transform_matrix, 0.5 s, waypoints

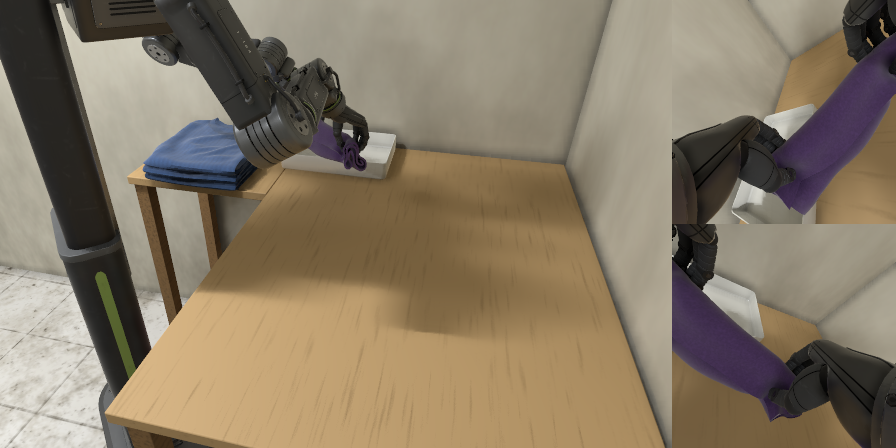R 464 -93 155, 1 0 -100, 100 4 1, 12, tips 16 30 104, 17 54 105, 3 54 104, -11 51 103, -23 51 92. L 463 77 157, 2 0 -100, -100 9 -2, 12, tips 10 -28 104, 18 -53 105, 4 -53 105, -10 -51 103, -24 -49 92. Base. Camera -101 -974 612, 44 72 -54, 86 -51 0
right matrix: -0.043 0.999 0.015 0.464 0.999 0.043 0.000 -0.093 -0.001 0.015 -1.000 0.155; gripper: 0.012; thumb: 0.016 0.030 0.104; index: 0.017 0.054 0.105; middle: 0.003 0.054 0.104; ring: -0.011 0.051 0.103; little: -0.023 0.051 0.092
left matrix: -0.095 -0.995 0.016 0.463 -0.995 0.095 -0.003 0.077 0.001 -0.016 -1.000 0.157; gripper: 0.012; thumb: 0.010 -0.028 0.104; index: 0.018 -0.053 0.105; middle: 0.004 -0.053 0.105; ring: -0.010 -0.051 0.103; little: -0.024 -0.049 0.092
base: 0.000 0.000 0.000

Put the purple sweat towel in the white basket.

right gripper: 0.001; thumb: 0.015 0.048 0.096; index: 0.017 0.042 0.101; middle: 0.003 0.049 0.103; ring: -0.011 0.049 0.102
left matrix: -0.093 -0.996 0.016 0.463 -0.996 0.093 -0.002 0.077 0.000 -0.016 -1.000 0.157; gripper: 0.000; thumb: 0.015 -0.049 0.096; index: 0.017 -0.041 0.101; middle: 0.004 -0.046 0.103; ring: -0.010 -0.047 0.101
base: 0.000 0.000 0.253
